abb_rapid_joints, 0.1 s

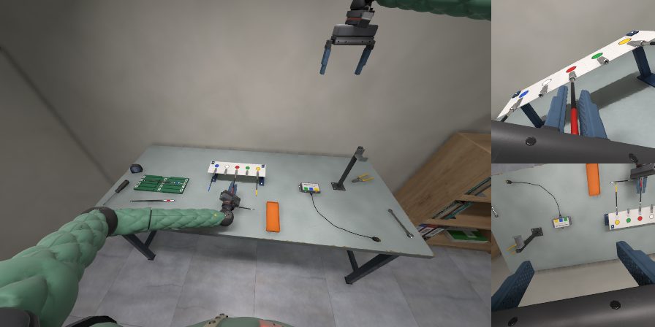R joints 124 47 -107 93 -67 97 -136, 800 -298 741, 0 0 -100, 0 100 0, 110. L joints 46 36 -95 95 -57 -68 -102, 792 103 121, 99 -12 6, -5 -75 -65, 16. Torso joints 915. Camera 149 2 881, 74 3 -67, 4 -100 0
T_ROB_R: MoveAbsJ [123.9,46.9,-106.8,92.5,-67.3,97.4,-136.2], vmax, fine, tool0;
T_ROB_R: g_MoveTo 110.0;
T_ROB_L: MoveAbsJ [46.4,36.4,-95.2,95.1,-56.8,-67.8,-102.0], vmax, fine, tool0;
T_ROB_L: g_MoveTo 16.4;
Set_torso [914.8];

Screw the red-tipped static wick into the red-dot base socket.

T_ROB_R: MoveAbsJ [123.8,46.8,-106.8,92.4,-67.4,97.3,-136.2], vmax, fine, tool0;
T_ROB_L: MoveAbsJ [41.8,35.7,-89.3,94.4,-59.4,-67.3,-74.1], vmax, fine, tool0;
